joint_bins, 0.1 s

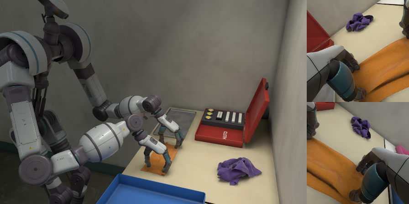R joints 47 29 -53 111 11 -83 56, 633 -41 22, -1 0 -100, 100 1 -1, 61, tips 21 18 153, 30 101 155, 6 99 154. L joints 26 16 -14 114 7 -82 20, 638 175 22, -2 0 -100, -100 0 2, 60, tips 21 -19 153, 30 -98 155, 6 -100 154. Torso joints 511. Base. Camera 974 -1063 802, -30 87 -38, 94 33 0

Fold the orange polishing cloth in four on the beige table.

128 128 128 128 128 128 128 147 128 127 128 128 129 128 128 129 128 128 128 128 128 128 128 128 142 128 129 128 128 127 128 128 127 128 128 128 128 128
